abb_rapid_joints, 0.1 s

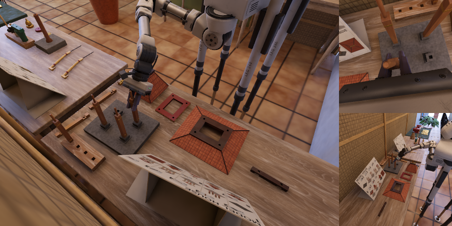R joints 78 103 -91 133 -108 55 50, 713 -37 167, 57 14 -81, 25 -97 0, 17. Torso joints 640. Base. Camera 953 447 776, -43 -45 -78, -73 68 0
MoveAbsJ [77.9,102.8,-90.7,132.5,-108.0,55.0,50.2], vmax, fine, tool0;
g_MoveTo 17.2;
Set_torso [639.9];
Set_base [0.0,0.0,0.0];

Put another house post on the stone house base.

MoveAbsJ [77.7,102.4,-91.4,132.6,-108.9,54.8,50.5], vmax, fine, tool0;
g_MoveTo 0.2;
Set_base [0.1,0.0,0.0];
